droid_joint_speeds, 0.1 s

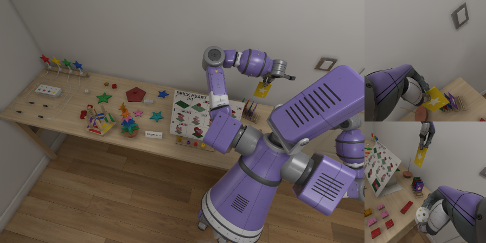R joints 64 38 -22 119 74 -93 7, 443 -111 1002, -17 14 -97, 66 75 -1, 35, tips 15 22 124, 24 72 125, 7 72 125, -10 43 56. L joints 150 45 -110 117 74 -85 90, 517 171 1117, 3 5 -100, -94 -35 -5, 0, tips 15 -39 124, 23 -52 125, 6 -53 125, -10 -42 56. Torso joints 431. Base. Camera -447 62 1909, 49 33 -80, 58 -81 2

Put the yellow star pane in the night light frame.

[-0.01, -0.01, -0.01, -0.01, -0.01, 0.01, -0.01, 0.79, 0.000, 0.000, 0.000, 0.000, 0.000, 0.000, 0.000, 0.000, 0.000, 0.000, 0.000, 0.000, -0.10, 0.43, 0.36, 0.15, 0.10, 0.19, -0.86, 1.00, 0.000, 0.000, 0.000, 0.000, 0.000, 0.000, 0.000, 0.000, 0.000, 0.000, 0.000, 0.000, 0.004, 0.000, 0.000, 0.00]
